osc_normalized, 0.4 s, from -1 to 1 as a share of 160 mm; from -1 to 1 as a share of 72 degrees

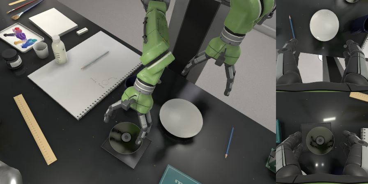R 613 3 81, 49 -4 -87, -7 -100 0, 108, tips 18 -62 147, 18 62 147, -18 62 147, -18 -62 147. L 368 160 195, 15 0 -99, 0 -100 0, 126, tips 18 74 147, 18 -74 147, -18 -74 147, -18 74 147. Camera 881 130 681, -55 -22 -80, -50 86 11

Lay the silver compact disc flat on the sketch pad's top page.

[0.010, 0.016, -0.076, 0.001, -0.004, 0.005, -0.72, 0.000, 0.000, 0.000, 0.000, 0.000, 0.000, 0.000, 0.000, 0.000, 0.000, 0.000, 0.000, -0.001, 0.003, -0.004, 0.000, 0.000, 0.000, -1.00, 0.000, 0.000, 0.000, 0.000, 0.000, 0.000, 0.000, 0.000, 0.000, 0.000, 0.000, 0.000]
